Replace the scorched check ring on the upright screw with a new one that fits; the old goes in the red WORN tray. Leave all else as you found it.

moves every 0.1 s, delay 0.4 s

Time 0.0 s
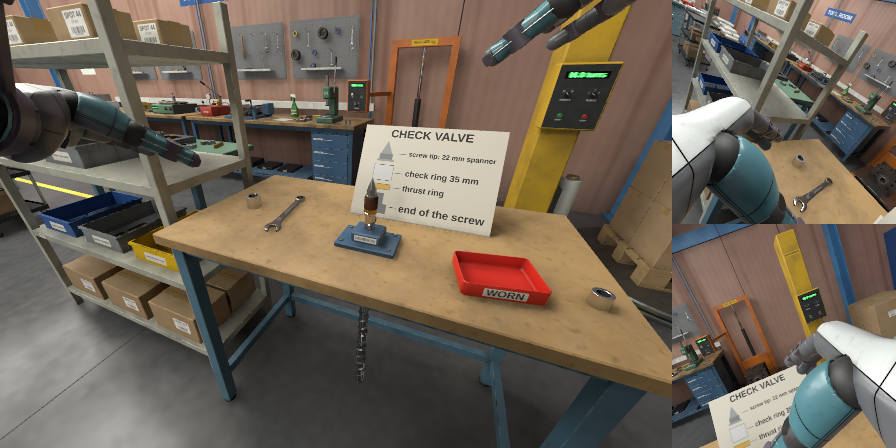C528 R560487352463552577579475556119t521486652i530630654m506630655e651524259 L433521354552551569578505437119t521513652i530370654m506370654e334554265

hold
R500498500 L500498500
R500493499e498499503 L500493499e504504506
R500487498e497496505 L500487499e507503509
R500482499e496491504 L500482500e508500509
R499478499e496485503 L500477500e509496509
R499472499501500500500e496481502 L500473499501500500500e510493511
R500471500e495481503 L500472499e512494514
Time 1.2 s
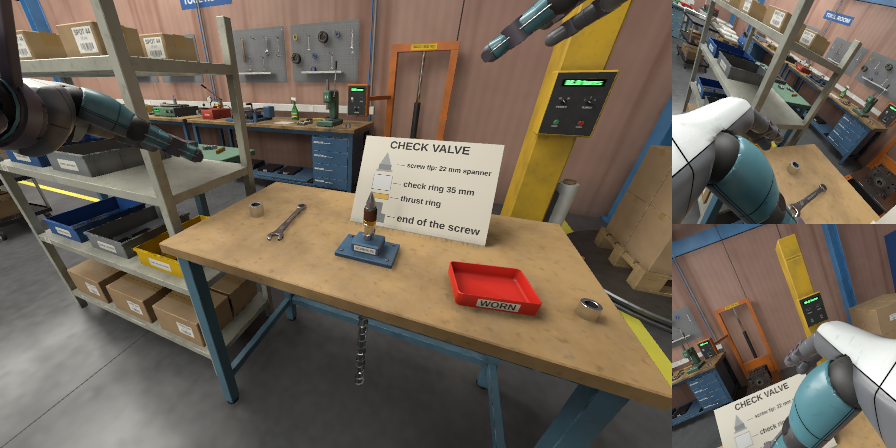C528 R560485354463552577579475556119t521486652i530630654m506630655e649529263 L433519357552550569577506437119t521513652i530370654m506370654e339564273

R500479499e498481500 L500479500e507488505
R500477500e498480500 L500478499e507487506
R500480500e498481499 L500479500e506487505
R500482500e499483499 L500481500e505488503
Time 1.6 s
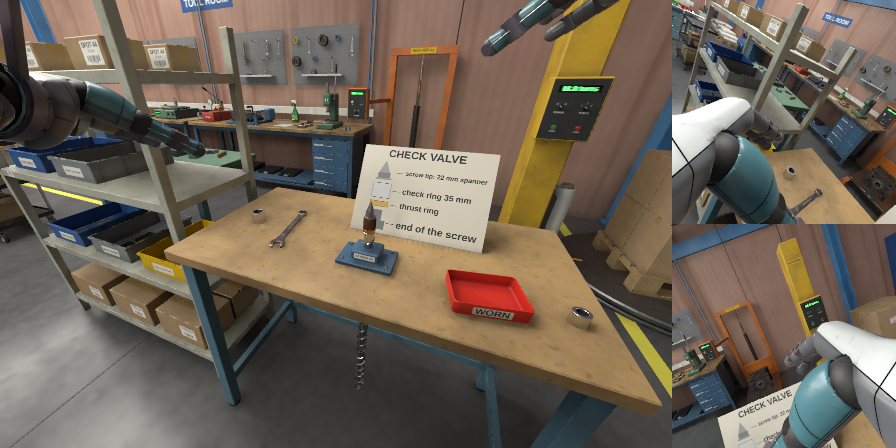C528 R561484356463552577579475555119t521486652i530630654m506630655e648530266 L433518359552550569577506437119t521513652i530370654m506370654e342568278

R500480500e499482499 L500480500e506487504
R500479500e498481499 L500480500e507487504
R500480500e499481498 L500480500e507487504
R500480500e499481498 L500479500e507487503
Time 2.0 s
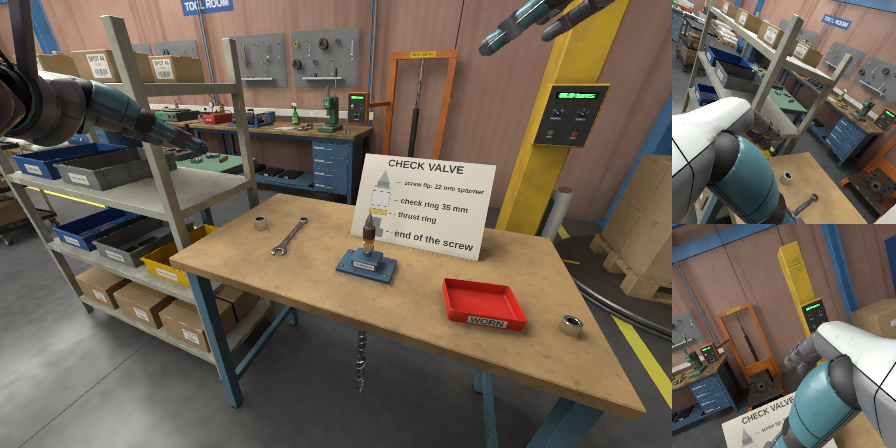C528 R561484358463552577579475555119t521486652i530630654m506630655e648530267 L433518360552550569577506437119t521513652i530370654m506370654e345571282

R500477500e498479498 L500477500e508486504
R500477500e498478497 L500477500e509486504
R500477500e498478497 L500478500e510488505
R500480501e498481497 L500481501e512491505
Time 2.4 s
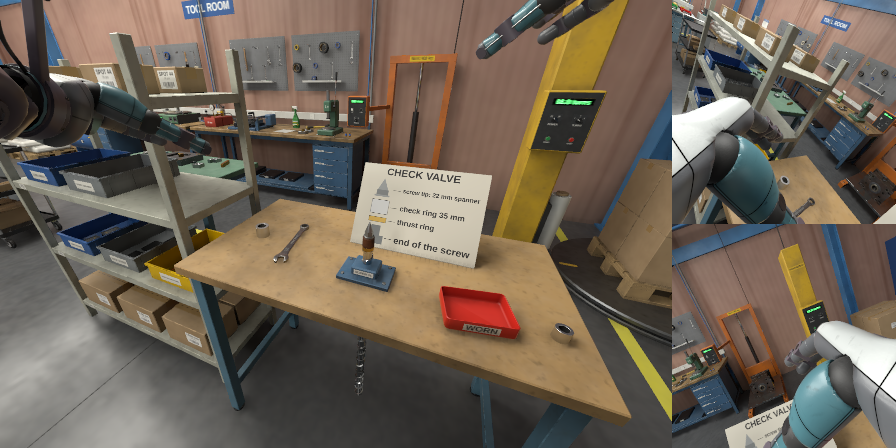C528 R561485360463552577579475555119t521486652i530630654m506630655e647532269 L434518363552550569577506437119t521513652i530370654m506370654e348575286

R500486502e499484496 L500486501e511494502
R501493502e500488495 L501492502e511499500
R501500502499500500500e500496497 L501499501e511505501
L501502501499499500500e508506504
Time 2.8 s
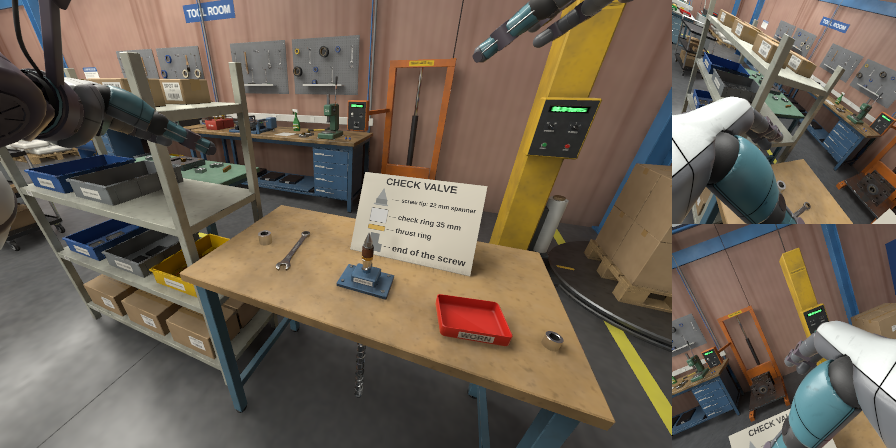C528 R562486363463552577579475555119t521486652i530630654m506630655e647533271 L434519366552550569577506437119t521513652i530370654m506370654e352580291

R500501501
L500498500500500500500
hold
L499498499 B500500499
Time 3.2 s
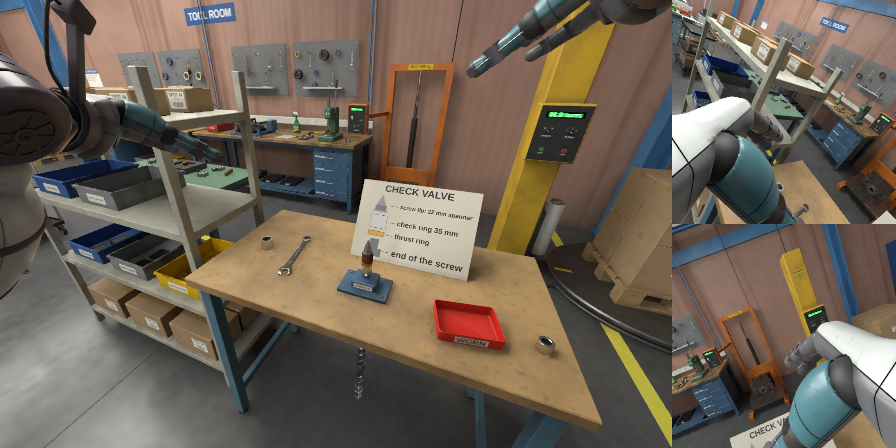C528 R562490366463552577579475556119t521486652i530630654m506630655e648535272 L435524369552551569577505437119t521513652i530370654m506370654e357586294

B503504492
B509510480
B517518464
B523524451
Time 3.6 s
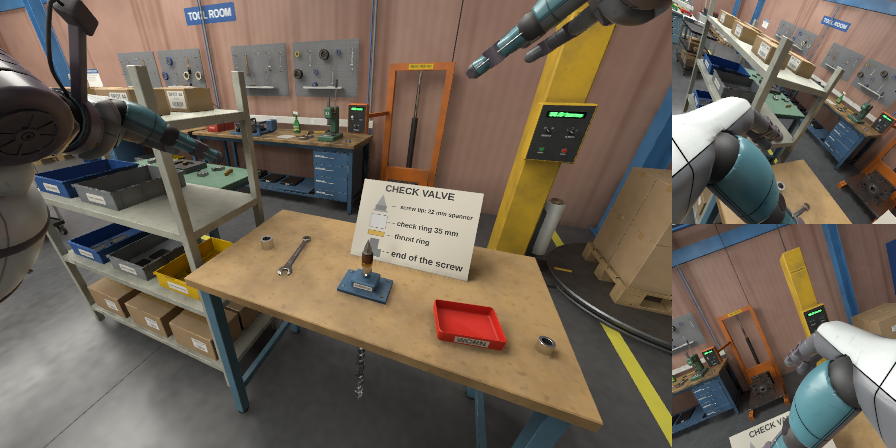C528 R562490366463552577579475556119t521486652i530630654m506630655e647535272 L435524369552551568578505437119t521513652i530370654m506370654e358587294

B528530441
B531532435
B533533432
B532532433
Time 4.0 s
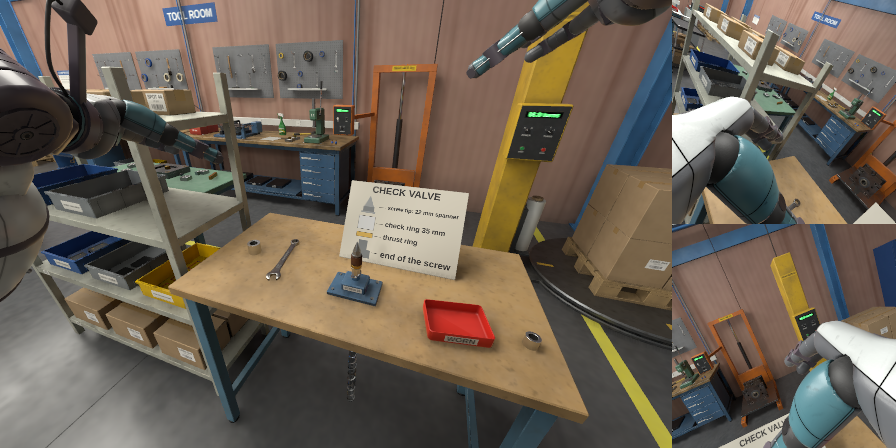C527 R562490366463552577579475555119t521486652i530630654m506630655e647535275 L435523369552551569578505437119t521514652i530370654m506370654e357587291

B529530438
B524526447
B519520459
B512513473
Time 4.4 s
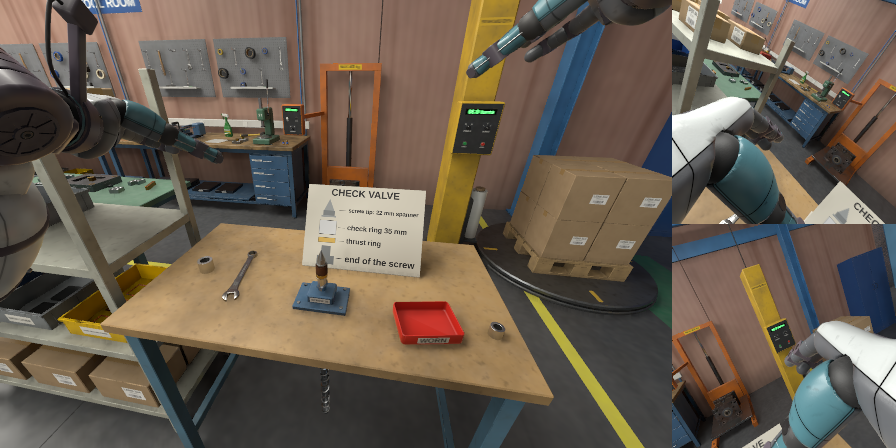C528 R562490366463552577579475556119t521486652i530630654m506630655e647535274 L435524369552551568578505437119t521514652i530370654m506370654e357587289

B505505488
hold
hold
hold
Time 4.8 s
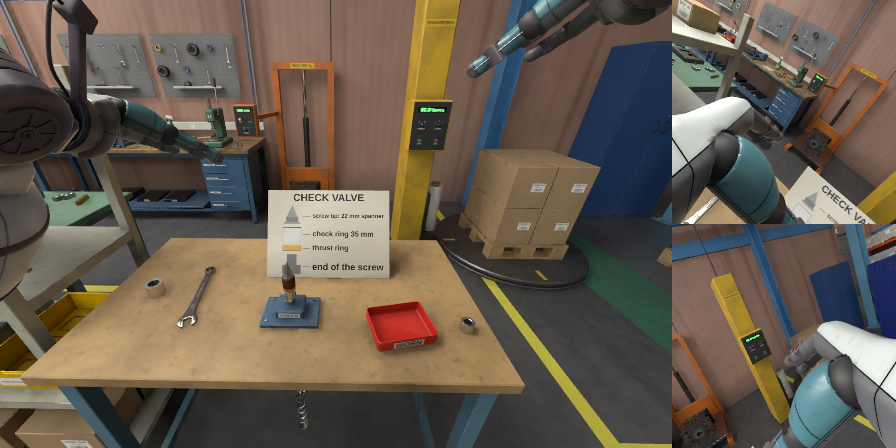C528 R562490366463552577579475556119t521486652i530630654m506630655e648535272 L435524369552551568578505437119t521514652i530370654m506370654e358586291

hold
hold
hold
hold
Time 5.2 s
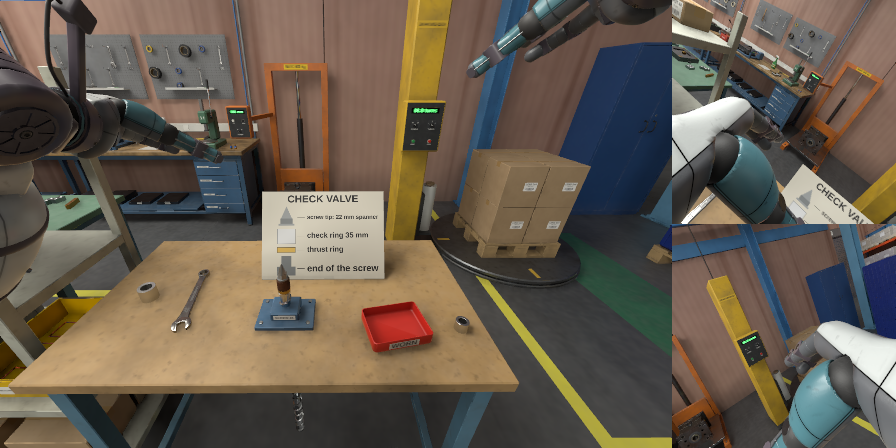C528 R562490366463552577579475556119t521486652i530630654m506630655e647535273 L435523369552551568578505437119t521514652i530370654m506370654e357587295

hold
hold
hold
Lm500501500
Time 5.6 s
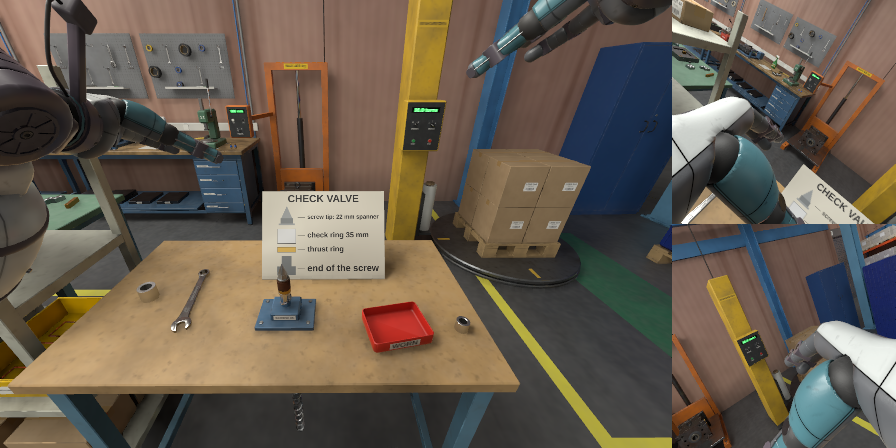C528 R562490366463552577579475556119t521486652i530630654m506630655e647535272 L435524369552551568578505437119t521514652i530370654m506370654e358586294

Li497500500m500518500
Li494500500m500549485
Li493500499m502565457
Li495500499m503551443
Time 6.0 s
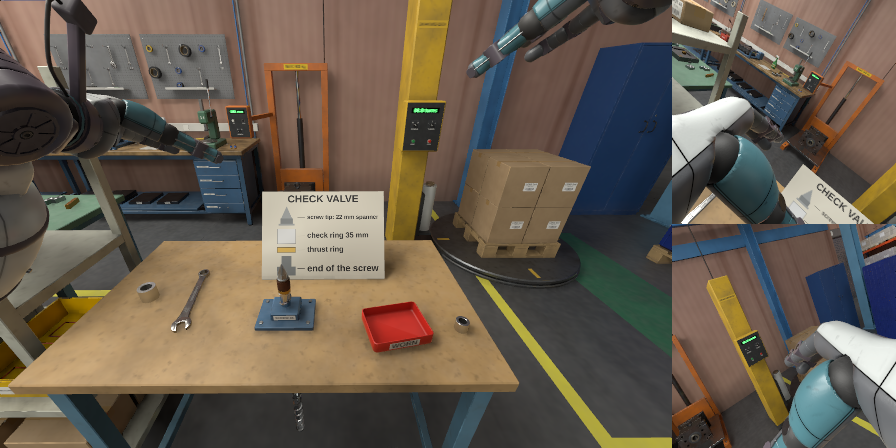C528 R562490366463552577579475556119t521486652i530630654m506630655e647535272 L435523369552551568578505437119t521514652i530370654m506370654e358587294

Lm503523458
hold
Lm500501495
hold
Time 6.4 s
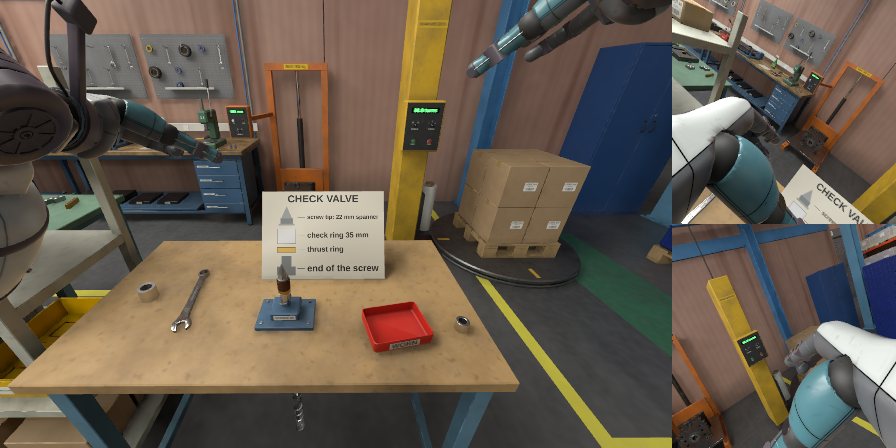C528 R562490366463552577579475556119t521486652i530630654m506630655e647535272 L435523369552551568578505437091t521514652i523371653m507433623e358587294

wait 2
Ri499500500m500498500
Ri497500500m500476498
Ri494500500m500446482
Ri493500499m502435454
Rm503454449
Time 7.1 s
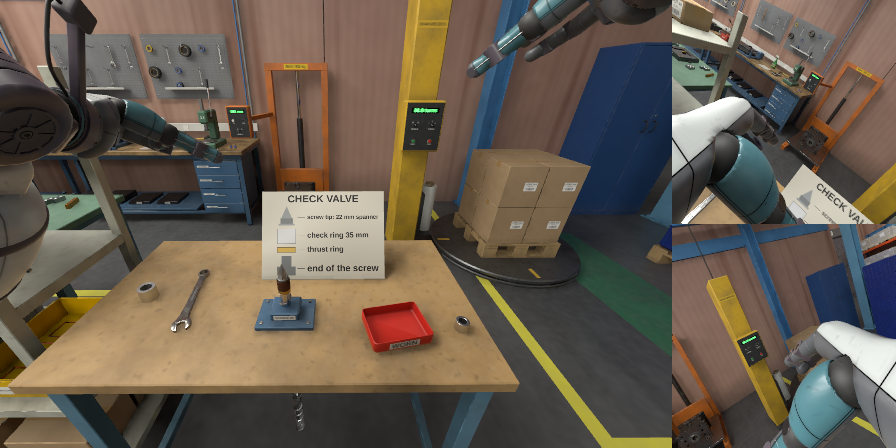C528 R562490366463552577579475556119t521486652i530630654m506630655e647535272 L435523369552551568578505437085t521514652i522371653m509446593e358586294

Rm502481465
hold
Rm500499492
hold
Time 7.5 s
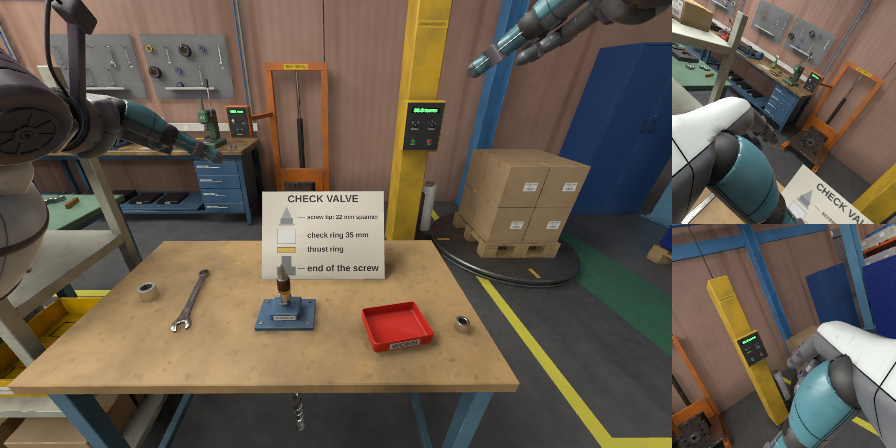C528 R562490366463552577579475556093t521486652i524628654m506573633e647535272 L435523369552551568578505437085t521514652i522371653m509446593e358586294

hold
hold
hold
R499501500
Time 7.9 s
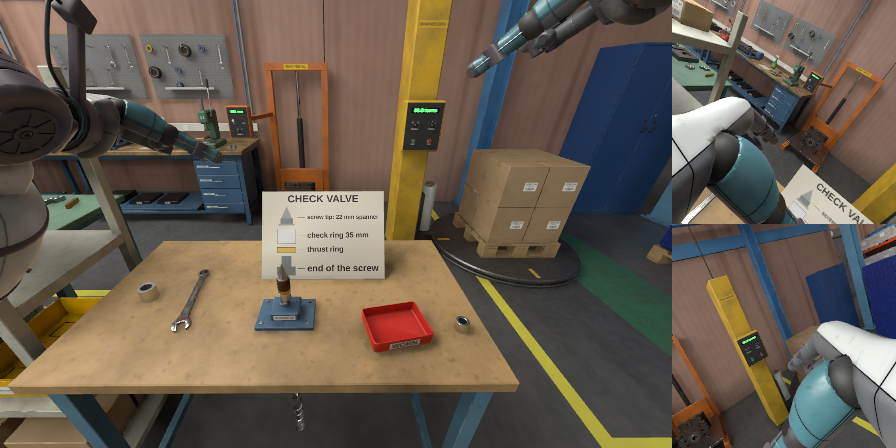C528 R562490366463552577579475556083t521486652i522626654m508554597e647535272 L435523369552551568578505437085t521514652i522371653m509446593e358586294

R497501501499499501500
R495502502499497502500
R493503503498496503500
R491505503497495504500
R487505504497494505500
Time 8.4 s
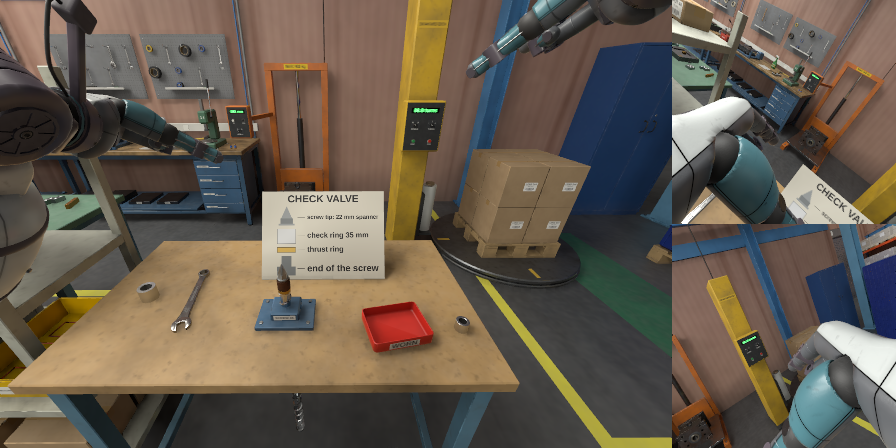C528 R562490366462552577579475556083t521486652i522626654m508554593e647535272 L435523369552551568578505437085t521514652i522371653m509446593e358586294

R485506504497493506500
R482506504496492508500
R481506504495490509500
R479506504495489510500
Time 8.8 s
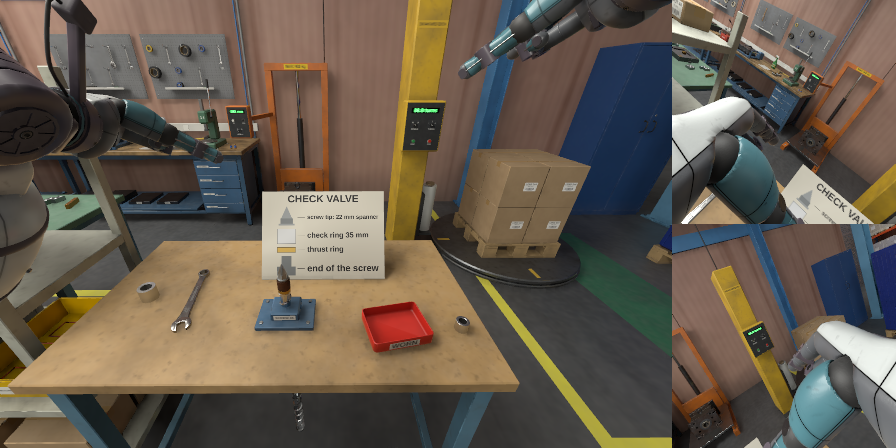C528 R558491367456553572577481561083t521486652i522626654m508554593e647536273 L435523369552551568578505437085t521514652i522371653m509446593e358586294

R477505503494488512500
R475504502494488513500
R474503501493487515500
R473501500493486517500
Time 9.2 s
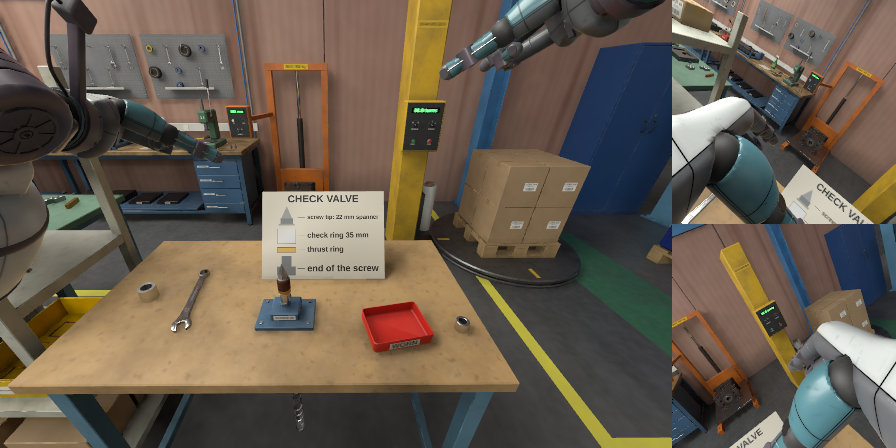C528 R550494369442551563570493571083t521486652i522626654m508554593e645539276 L435523369552551568578505437085t521514652i522371653m509446593e358586294

R473499499492485518500
R474496497492485520500
R475492496492484522500e491520509
R478489495491484524500e491521508
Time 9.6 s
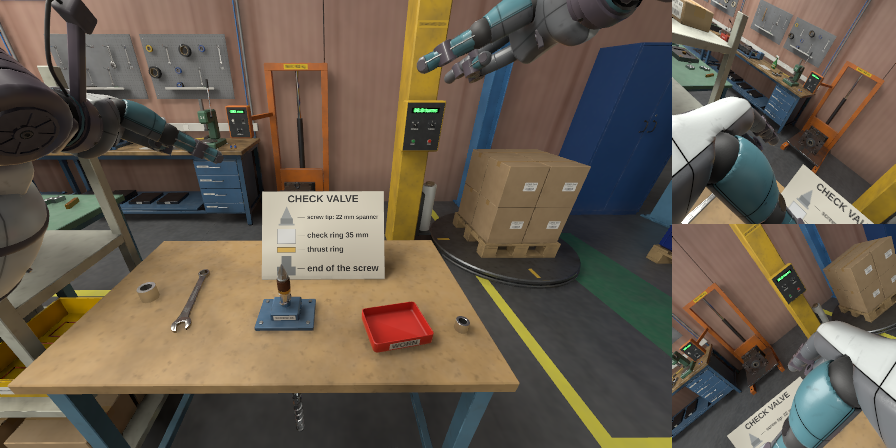C528 R539495368423543547556513582083t521486652i522625654m508554593e642545280 L435523369552551568578505437085t521514652i522371653m509446593e358586294

R481485495490484526500e490522508
R485482495489485528500e489524508
R489480496488485529500e487525509
R493478497486485530500e487525508
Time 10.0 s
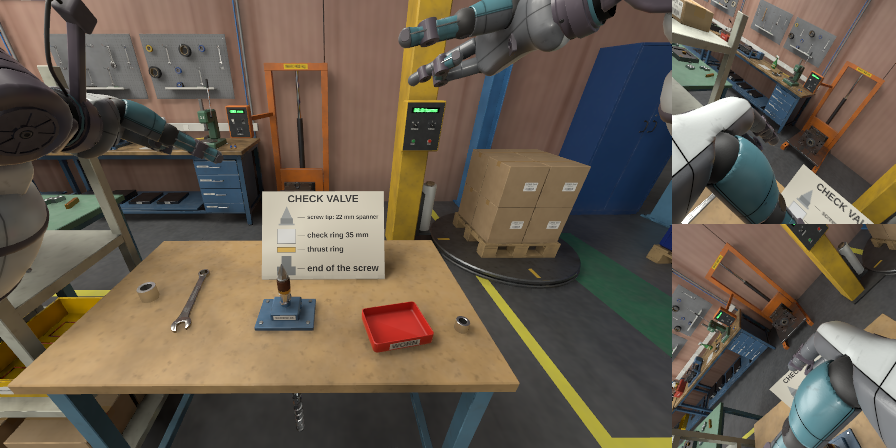C528 R527492366406522525531535588083t521486652i522625654m508554593e638552284 L435523369552551568578505437085t521514652i522371653m509446593e358586294

R496477498484485530500e487523508
R499477500482485531500e488521507
R500480503480485530500e488519506
R500482507478485530500e489515506
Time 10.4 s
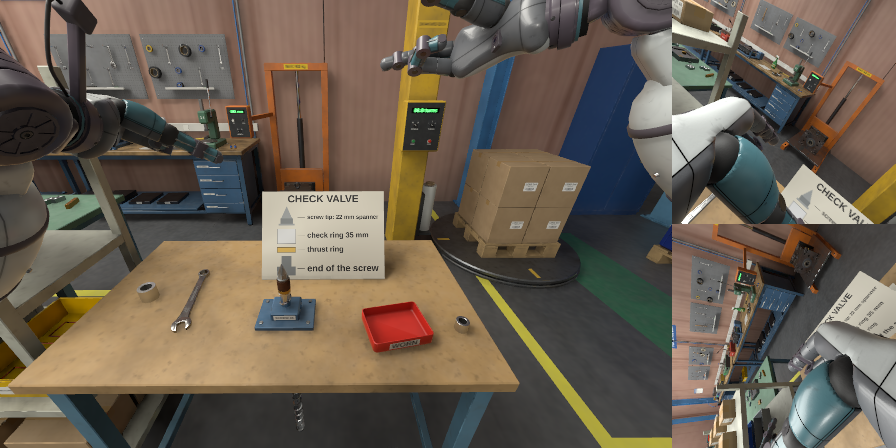C528 R521483364401486504495555584083t521486652i522625654m508554593e634561288 L435523369552551568578505437085t521514652i522371653m509446593e358586294

R499484510475484528500e489512506
R497489515472484527500e489510507
R496491518470484526500e491506506
R495497522468484524500e492505506
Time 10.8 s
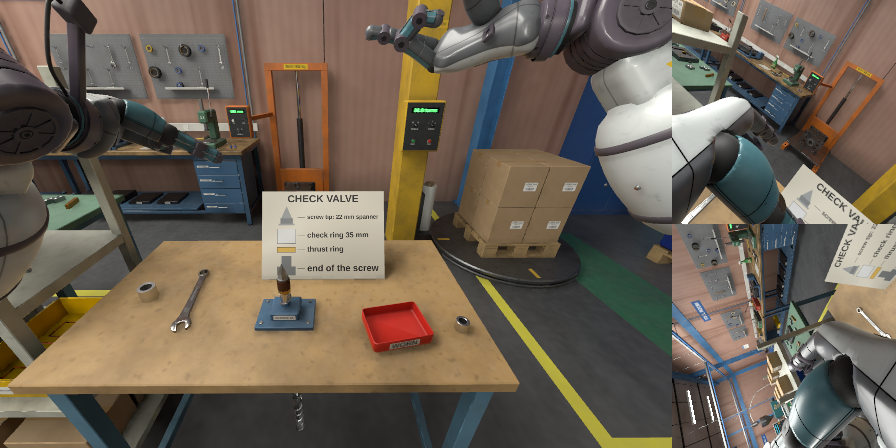C528 R521472364416446494455564563083t521486652i522625654m508554593e629569291 L435523369552551568578505437085t521514652i522371653m509446593e358587294

R494501527466484523500e492503506
R493505531464484522500e492502506
R493511535463484522500e492501506
R493517539462485522500e492502506
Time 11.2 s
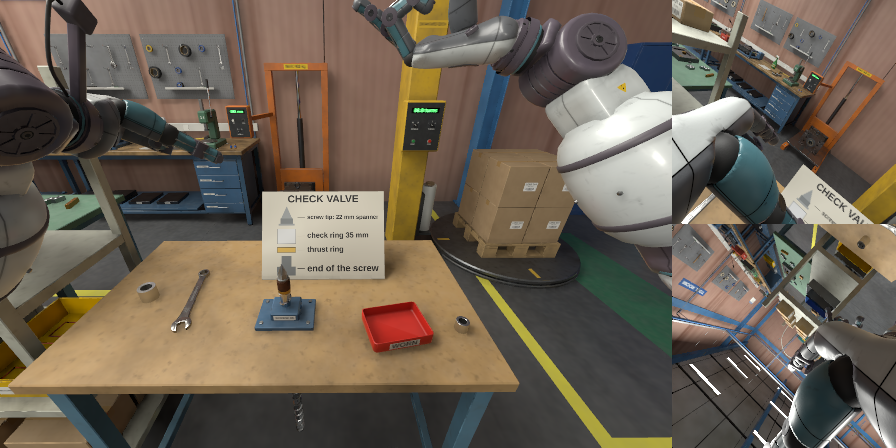C528 R521466370443418506421557524083t521486652i522625654m508554593e625572293 L435524369552551568578505437085t521514652i522371653m509446593e358586294

R492522542461486521500e492501506
R491528544460486520500e492501506
R490534544459486520500e493500505
R488541544458487520500e493500505
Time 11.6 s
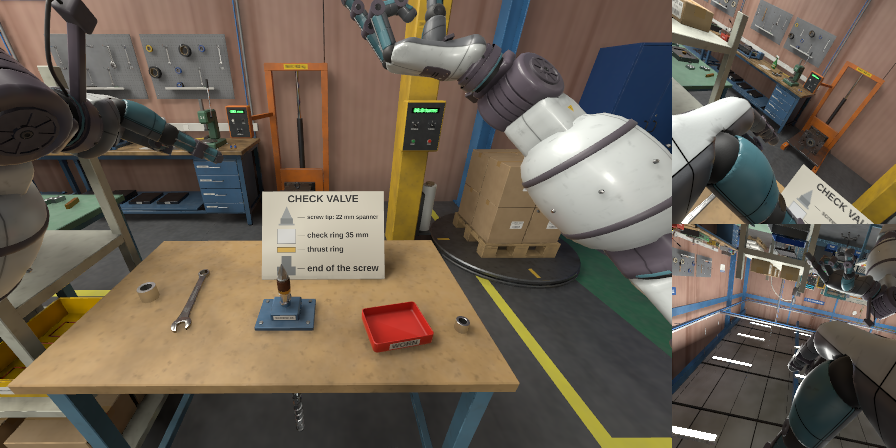C528 R519469385465415539406530481083t521486652i522625654m508554593e622573296 L435523369552551568578505437085t521514652i522371653m509446593e358586294

R486546542458488519500e493500505
R485551541458489518500e492500506
R485554538458490518500e492500506
R484554535458492518500
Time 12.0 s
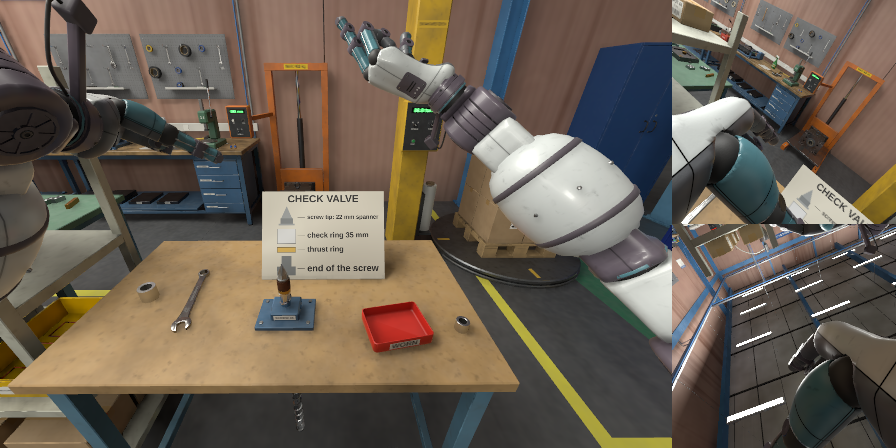C528 R516482404476440576411483459083t521486652i522625654m508554593e618574299 L435523369552551568578505437085t521514652i522371653m509446593e358586294

R484552532458494517500
R484548530459496516500e486496510
R485543527459498515500e482497512
R483538524460499513500e477497514
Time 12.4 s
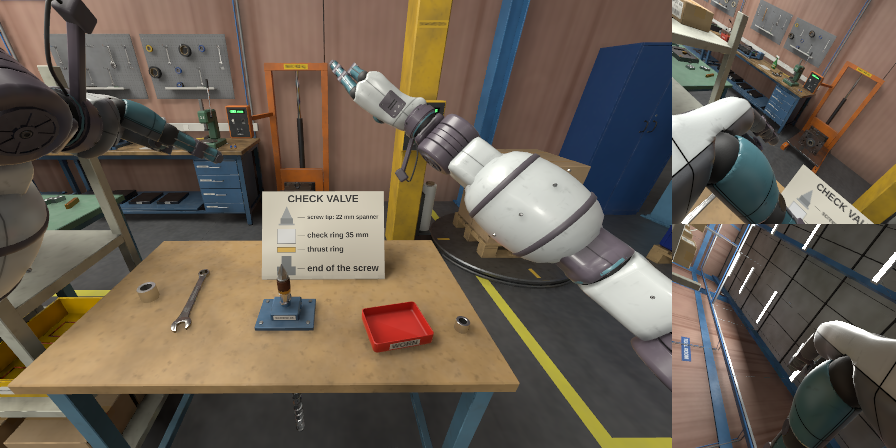C528 R510505422473486595427438470083t521486652i522625654m508554593e615574301 L435523369552551568578505437085t521514652i522371653m509446593e358586294

R483529519463500509500e474495516
R483522513467500506500e472495516
R485518508471499502500e471495515
R487517504475498498500e471495514
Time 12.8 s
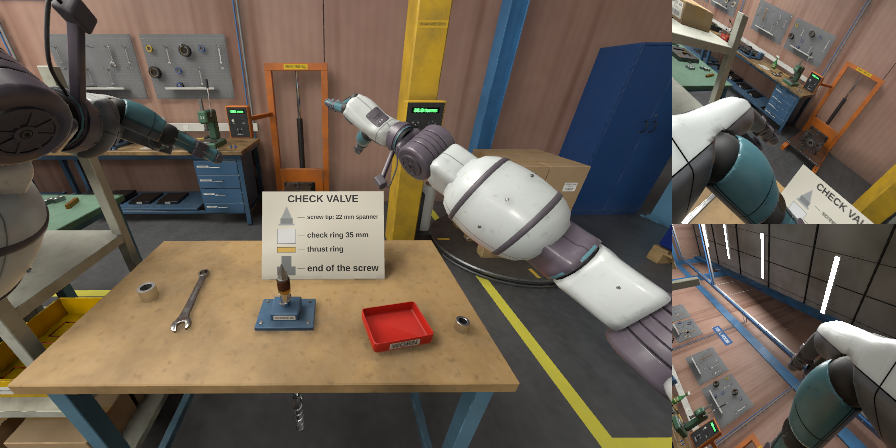C528 R504524432466528590444418504083t521486652i522625654m508554593e609573305 L435523369552551569578505437085t521514652i522371653m509446593e358586294

R489519501479496493500e471496513
R491524500483494490500e472498512
R493525498486491487500e472497511
R496528497489489486500e473498510
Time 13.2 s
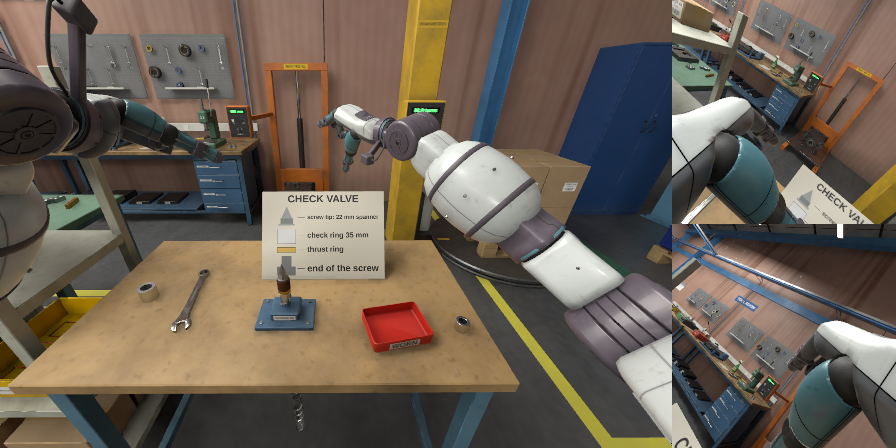C528 R497538438461565565452426546083t521486652i522625654m508554593e598571311 L435524369552551569578505437085t521514652i522371653m509446593e358587294

R498528495492487485500e475499508
R500528494494486486500e477500507
R500526493496486487500e479500506
R500525493497486488500e481500505
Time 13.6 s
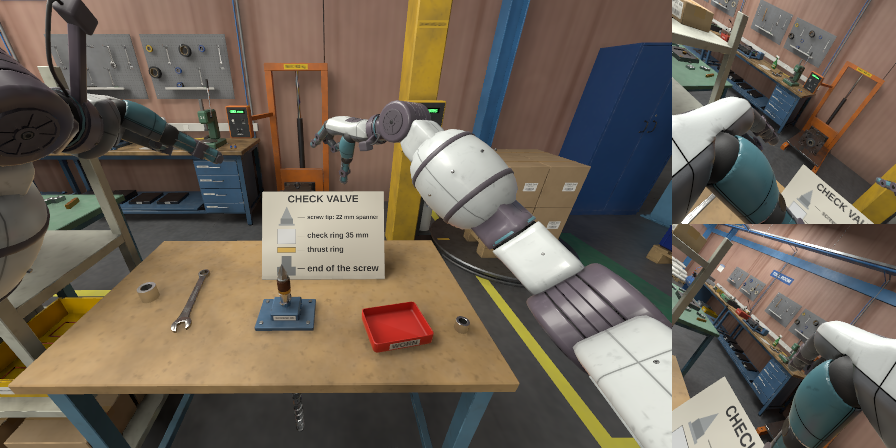C528 R494549436466584543437446555083t521486652i522625654m508554593e587570316 L435524369552551569578505437085t521514652i522371653m509446593e358587294

R500523493498486489500e482500504
R500521492498485491500e483500504
R499519492498485492500e484499503
R500518492499486493500e486500503
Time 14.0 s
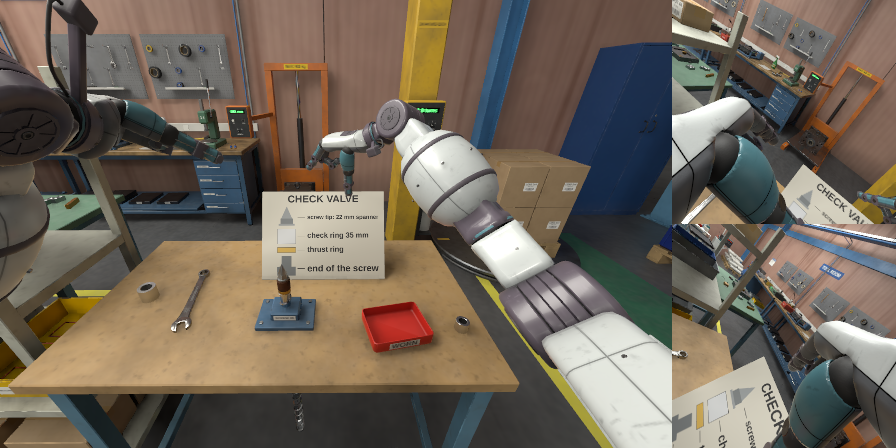C528 R494560433475592531418463544083t521486652i522625654m508554593e578571319 L435524369552551568578505437085t521514652i522371653m509446593e358587294

R499516492499486495500e487500502
R499515491499487496500e488500502
R499513492499488496500e488500501
R498511492500489497500e489499502
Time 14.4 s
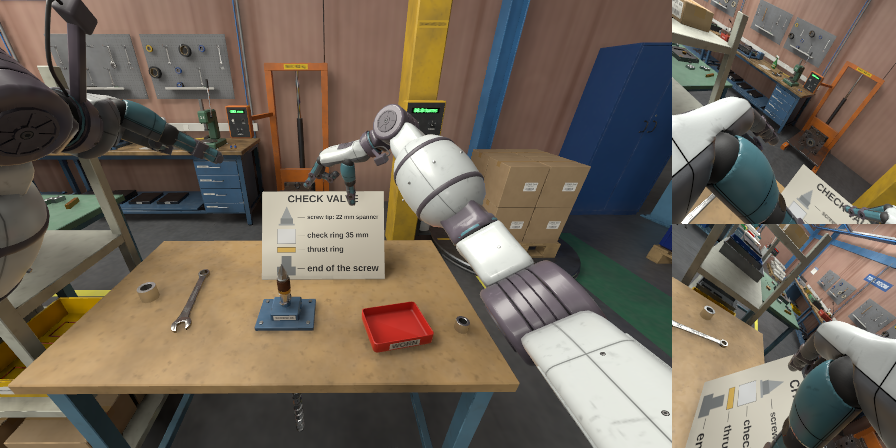C528 R494569429481595525407474527083t521486652i522625654m508554593e571571320 L435523369552551568578505437085t521514652i522371653m509446593e358586294

R498511493499490498500e491500502
R499509494499491498500e492499501
R498508494500492498500e492500501
R498505495500493499500
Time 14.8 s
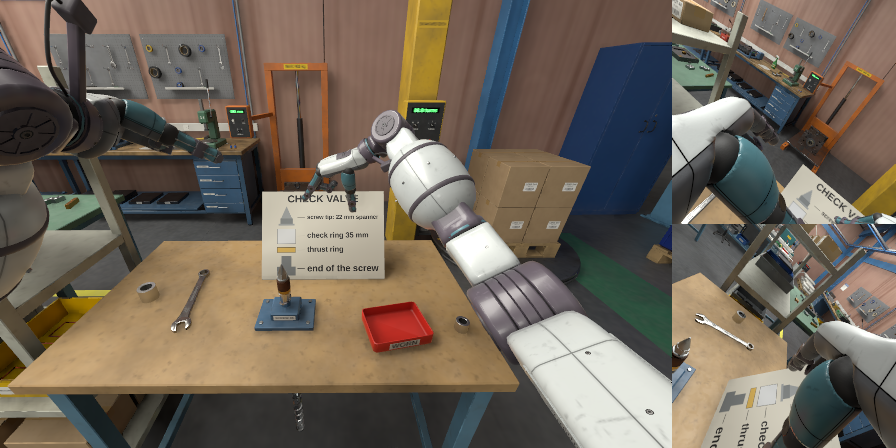C528 R494575425482596521403480509083t521486652i522625654m508554593e566572321 L435523369552551568578505437085t521514652i522371653m509446593e358586294

R499505495500494500500
R500505497499495500500
R500502498
R500501499500499499500
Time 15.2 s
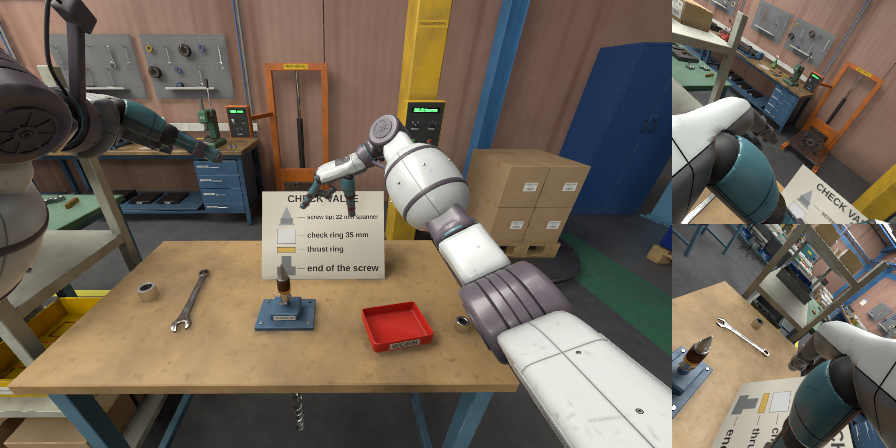C528 R493578423481596519402482497083t521486652i522625654m508554593e563572321 L435523369552551568578505437085t521514652i522371653m509446593e358587294

hold
R500500500
hold
hold
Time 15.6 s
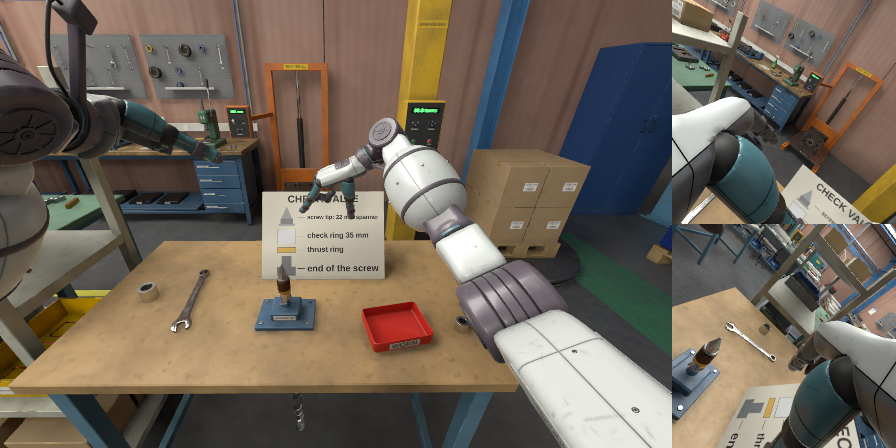C528 R493580421480597517402482491083t521486652i522625654m508554593e561572322 L435524369552551568578505437085t521514652i522371653m509446593e358587294

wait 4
L500502502499501501500
L499504504498501503500
L499506506497502504500e501500501
L499508508496503505500e502501502
L498511510495504507500e502501502
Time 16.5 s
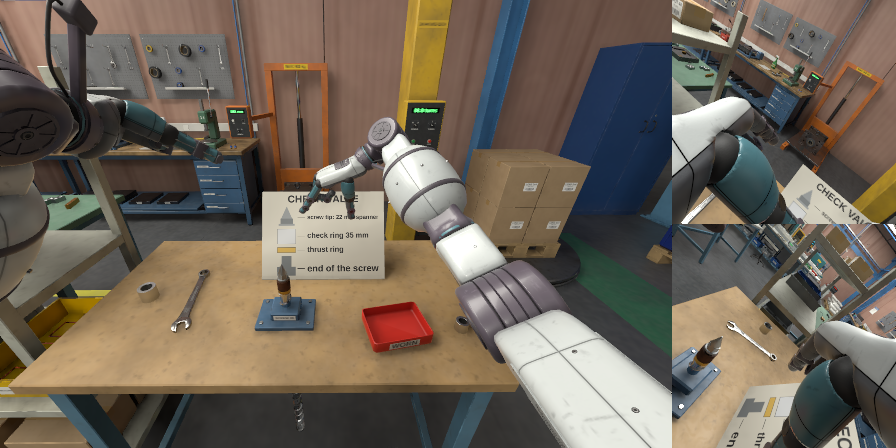C528 R493580421481597517402482491083t521486652i522625654m508554593e562572322 L435524369552551568578505437085t521514652i522371653m509446593e358587294

L497512512494505508500e500500501
L497514514493507509500e501499501
L497517515492508511500e501499501
L496520516491509512500e501499502
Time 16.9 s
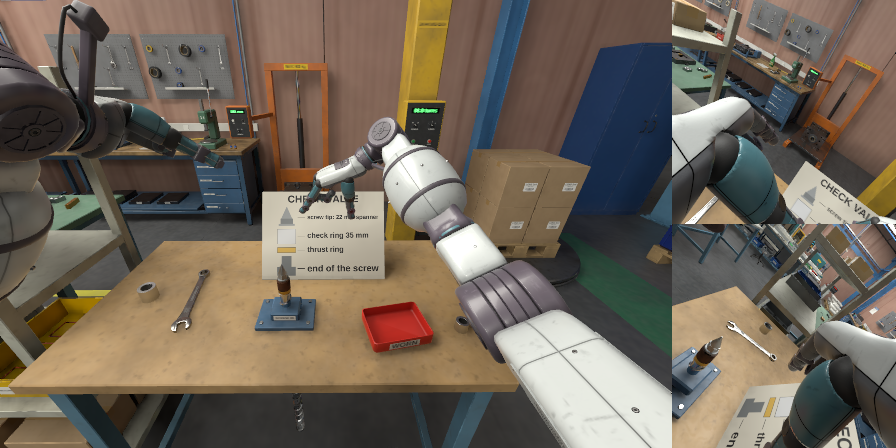C528 R493580421481597518402482491083t521486652i522625654m508554593e562572322 L435526371552556565575506435085t521514652i522371653m509446593e358587294

L495521516491510512500e501499502
L494523517490511512500e501500502
L493524517490513513500e501499502
L492526517489514514500e501499502
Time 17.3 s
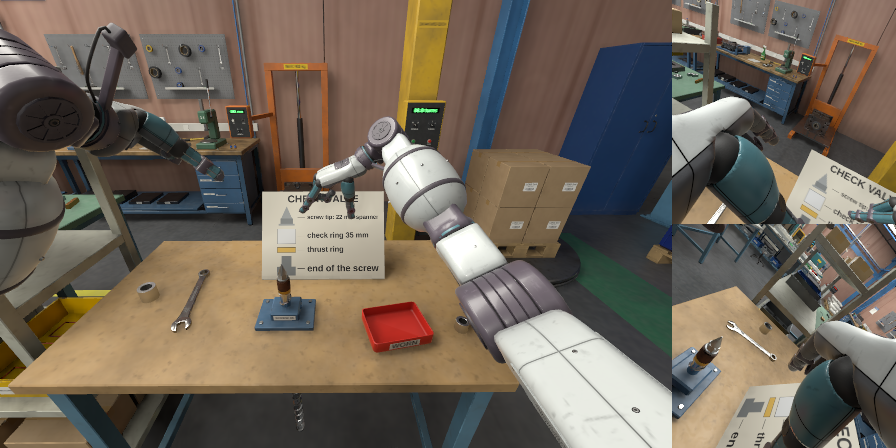C528 R493580421481597518402482491083t521486652i522625654m508554593e562572322 L433533376549569554568509427085t521514652i522371653m509446593e358586295

L491528516489516513500e501499502
L490529516489517513500e501500501
L488530516489519512500e501500501
L488530515490520512500e502499502
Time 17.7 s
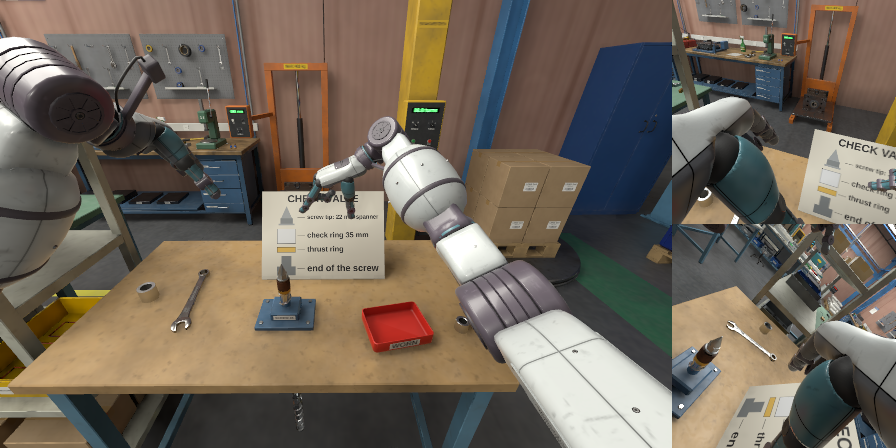C528 R493580421481597518402482491083t521486652i522625654m508554593e562572322 L431542382542583536554509416085t521514652i522371653m509446593e359586296

L487531514490521511500e502500502
L486531513491522510500e501499502
L484530513491523509500e501499502
L483531512492524508500
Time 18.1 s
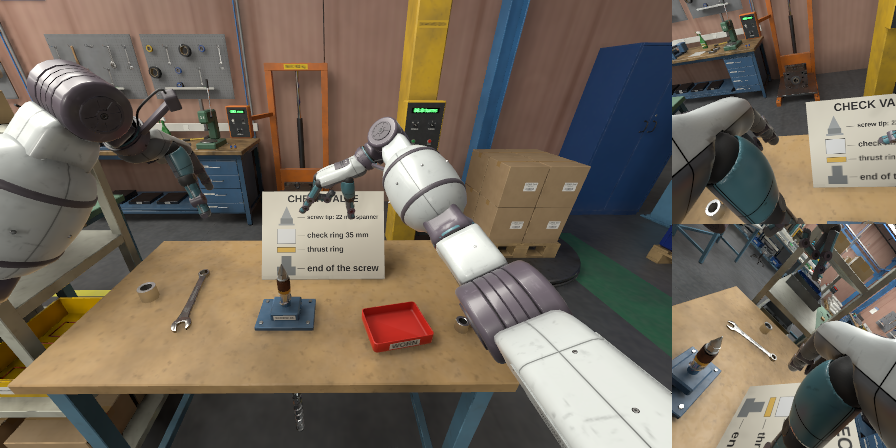C528 R493580421481597518402482491083t521486652i522625654m508554593e562572322 L426555387532594512530502405085t521514652i522371653m509446593e359585297

L483531511493525506500
L482531511493525505500
L482530510494525504500
L481529510496525502500
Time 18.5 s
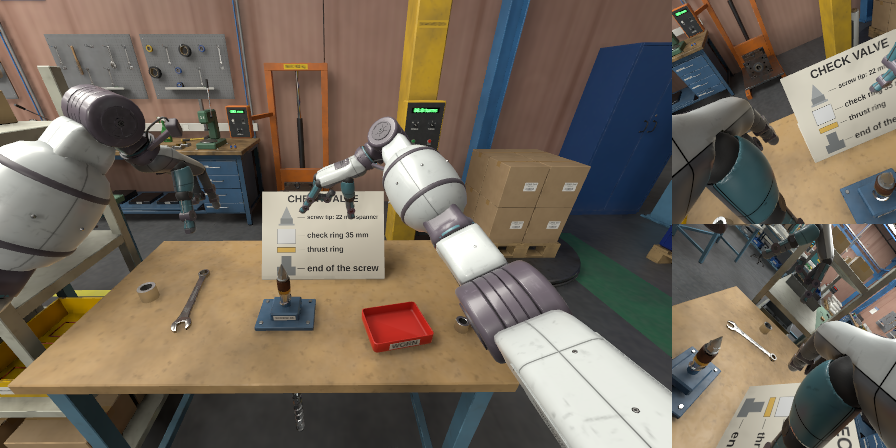C528 R493580421481597517402482491083t521486652i522625654m508554593e562572322 L420568391518598491500491400085t521514652i522371653m509446593e360585298

L481529510497524501500e501498502
L481529509498523500500e500497502
L481527508499523499500e500497502
L481527508500522498500e501499502
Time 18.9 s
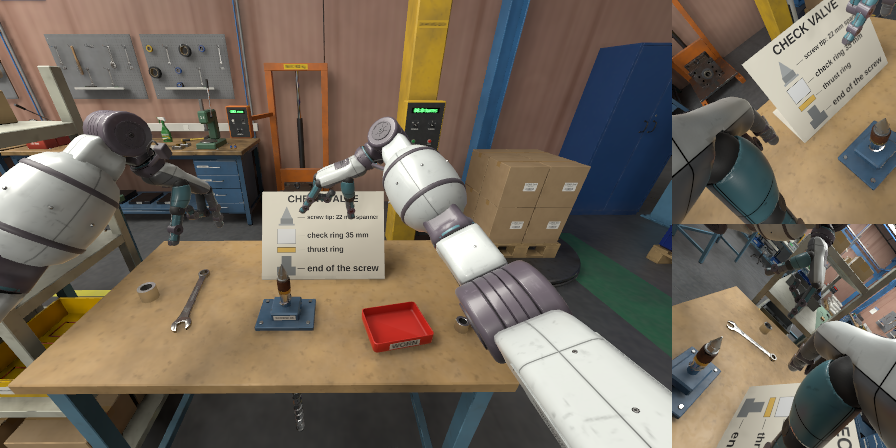C528 R493580421481597518402482491083t521486652i522625654m508554593e562572322 L412580395505597476466479408085t521514652i522371653m509446593e361585299

L481526508501521497500e502499502
L482525507502520496500e502499502
L482524507502519496500e502499502
L483523506503517496500e501499503
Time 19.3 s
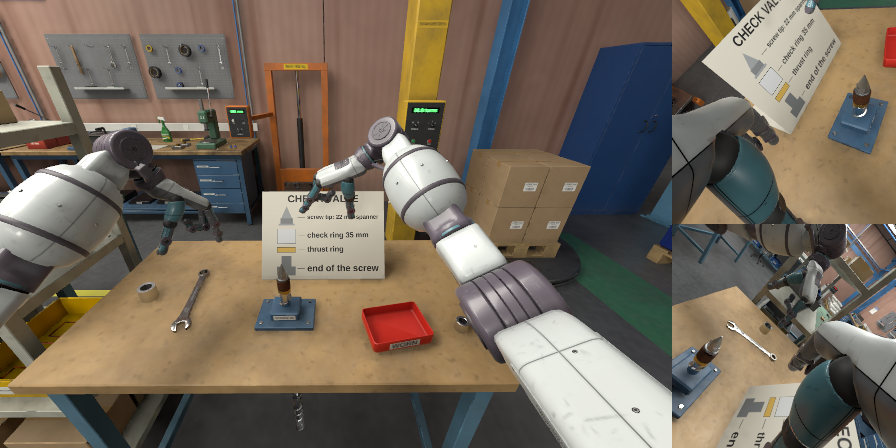C528 R493580421481597518402482491083t521486652i522625654m508554593e562572322 L404592399496596473437477426085t521514652i522371653m509446593e362584300

L484521506504516495500e501499502
L485520506504515495500e501498501
L486519505504513496500e501498502
L487518504505512496500e501499501
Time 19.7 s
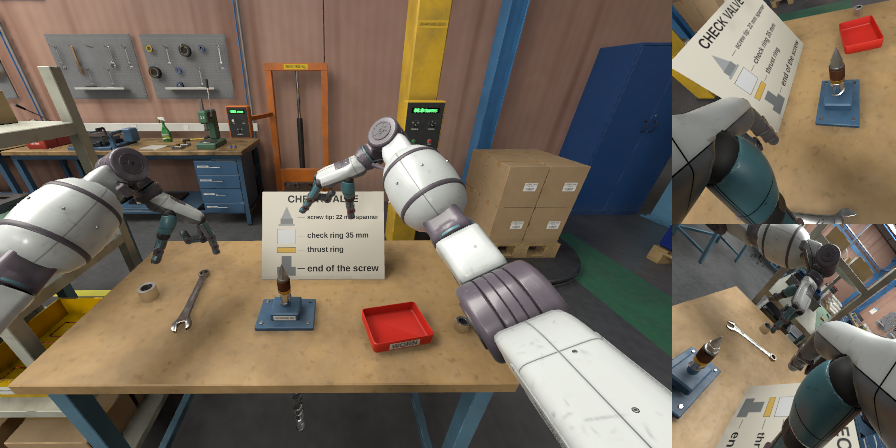C528 R493580421481597518402482491083t521486652i522625654m508554593e562572322 L396602402494597476417482447085t521514652i522371653m509446593e363584301

L488515504505511496500e501499501
L489514503504509496500e501499501
L491513502504508497500e501500501
L492510503504507498500e500499501
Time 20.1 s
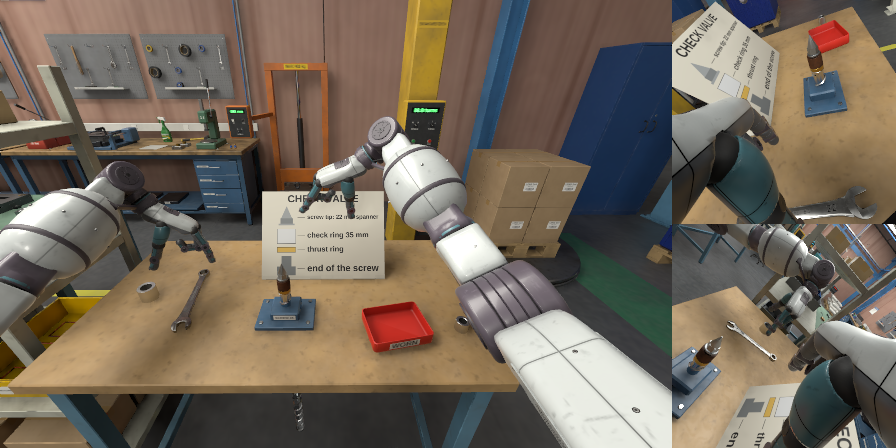C528 R493580421481597517402482491083t521486652i522625654m508554593e562572322 L390611404497598482407490465085t521514652i522371653m509446593e363583302

L493508502503505498500e500499501
L494508501502504498500e500500501
L495504502503503498500
L497503501502502499500
